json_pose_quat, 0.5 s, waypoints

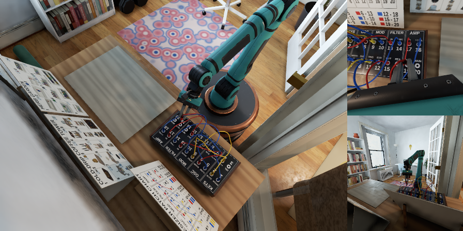R 564 -54 155, 59 9 -80, 19 -98 3, 12. Base. Camera 1005 149 1113, -39 -23 -89, -60 79 6
{"arm": {"position": [0.564, -0.054, 0.155], "rotation": [0.016, -0.945, -0.094, -0.312], "gripper": 0.012}, "base": [0.000, 0.000, 0.000]}

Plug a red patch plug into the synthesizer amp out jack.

{"arm": {"position": [0.552, -0.061, 0.271], "rotation": [-0.048, -0.899, -0.223, -0.374], "gripper": 0.000}}
